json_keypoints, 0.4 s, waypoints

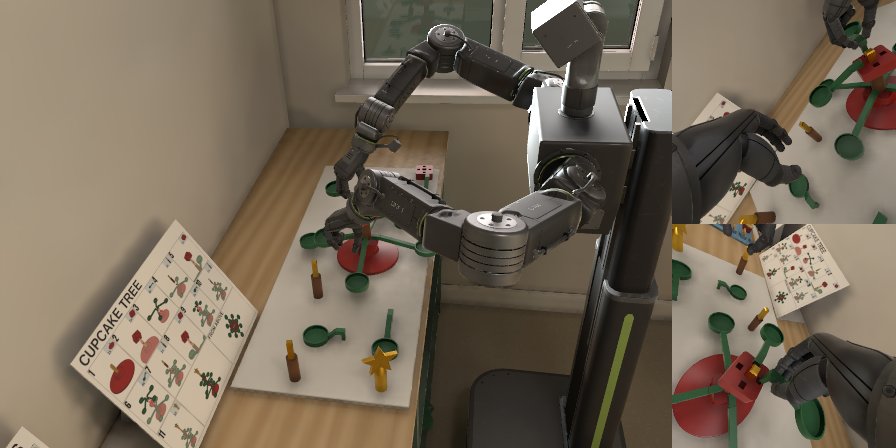R 535 -17 191, -4 -8 -100, 72 69 -8, 7, tips 12 29 104, 19 48 105, 5 49 105, -8 36 47, -18 35 43. L 504 220 214, 0 0 -100, -94 35 0, 28, tips 13 -19 105, 20 -59 105, 5 -59 105, -8 -34 55, -18 -32 49. Base. Camera 249 1221 991, 22 -79 -57, -97 -21 -8
{"right": {"points": [539.4, -7.8, 310.5, 524.9, -26.3, 192.1, 544.5, -7.6, 189.9], "thumb": [11.9, 28.5, 104.2], "index": [19.3, 48.0, 105.2], "middle": [5.0, 48.6, 105.0], "ring": [-8.5, 35.6, 47.0], "little": [-18.3, 35.1, 43.0]}, "left": {"points": [504.5, 220.0, 334.0, 482.0, 228.3, 214.1, 526.7, 211.9, 214.0], "thumb": [12.9, -18.8, 104.8], "index": [19.6, -59.4, 105.2], "middle": [4.9, -58.8, 105.2], "ring": [-8.0, -34.0, 55.3], "little": [-18.2, -32.4, 49.4]}, "base": [0.0, 0.0, 0.000]}

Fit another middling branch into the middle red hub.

{"right": {"points": [538.5, -6.7, 301.5, 526.6, -23.9, 183.0, 541.0, -10.1, 181.2], "thumb": [13.8, 43.5, 99.2], "index": [18.1, 40.2, 102.4], "middle": [5.1, 41.6, 101.3], "ring": [-8.6, 35.7, 46.8], "little": [-18.0, 35.1, 43.1]}, "left": {"points": [504.1, 219.8, 334.2, 481.5, 228.2, 214.2, 526.5, 211.6, 214.2], "thumb": [13.0, -18.3, 104.9], "index": [19.6, -59.3, 105.1], "middle": [4.9, -58.7, 105.3], "ring": [-8.1, -34.1, 54.9], "little": [-18.1, -32.4, 49.5]}, "base": [0.1, 0.0, 0.000]}
